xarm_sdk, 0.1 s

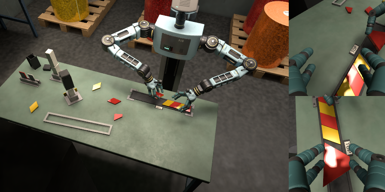R 389 -21 96, 9 56 -82, 99 -16 0, 44, tips 19 -31 131, 19 30 131, -19 32 131, -19 -32 131. L 442 127 123, 45 -65 -61, -82 -57 0, 90, tips 19 53 131, 19 -53 131, -19 -53 131, -19 53 131. Base. Camera 1304 90 1297, -58 -13 -80, -29 96 5
right.set_servo_cartesian([388.5, -21.2, 96.1, -179.9, -34.7, 80.7])
right.set_gripper_position(339)
right.move_thumb(18.6, -30.6, 131.3)
right.move_index(18.6, 30.1, 131.2)
right.move_middle(-18.6, 32.2, 131.3)
right.move_ring(-18.6, -32.2, 131.2)
left.set_servo_cartesian([442.3, 127.0, 122.9, -179.8, -52.1, -55.5])
left.set_gripper_position(684)
left.move_thumb(18.6, 53.2, 131.3)
left.move_index(18.6, -52.9, 131.1)
left.move_middle(-18.6, -53.1, 131.1)
left.move_ring(-18.6, 53.1, 131.0)
base.move(0.0, 0.0, 0.0)

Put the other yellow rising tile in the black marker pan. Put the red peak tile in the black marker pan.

right.set_servo_cartesian([379.9, 7.5, 70.8, -180.0, -34.8, 88.7])
right.set_gripper_position(341)
right.move_thumb(18.6, -30.7, 130.5)
right.move_index(18.6, 30.4, 131.2)
right.move_middle(-18.6, -7.8, 115.3)
right.move_ring(-18.6, 7.7, 115.3)
left.set_servo_cartesian([443.0, 128.6, 123.5, -179.8, -52.2, -55.0])
left.set_gripper_position(686)
left.move_thumb(18.6, 53.3, 131.3)
left.move_index(18.6, -53.2, 131.1)
left.move_middle(-18.6, -53.4, 131.1)
left.move_ring(-18.6, 52.7, 131.0)
base.move(0.1, -0.2, 0.0)
